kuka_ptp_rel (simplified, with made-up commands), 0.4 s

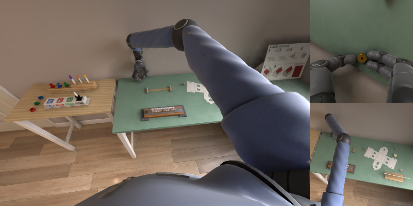R joints 93 1 -122 48 -67 23 19, 988 0 805, -1 -1 -100, -53 85 0, 28, tips 0 -26 159, 15 25 160, -15 25 161. Torso joints 688. Base. Camera 134 -13 1497, 62 -8 -78, -14 -99 0

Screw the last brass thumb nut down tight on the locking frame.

PTP_REL {A1 -0.33, A2 -0.07, A3 -0.05, A4 -0.22, A5 0.17, A6 -0.12, A7 -0.05}
GRIP(28.1)
